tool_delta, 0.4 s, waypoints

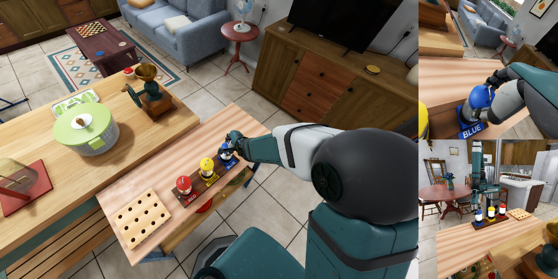R 84 672 393, -23 97 4, 12 -2 99, 47, tips 18 16 124, 25 77 125, 7 78 125. Base. Head 50 57. Camera 805, 0 84 54, 100 0 0

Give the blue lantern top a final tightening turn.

R503499501504473461485t503551478i496472492m499473490 B500500500 E497500
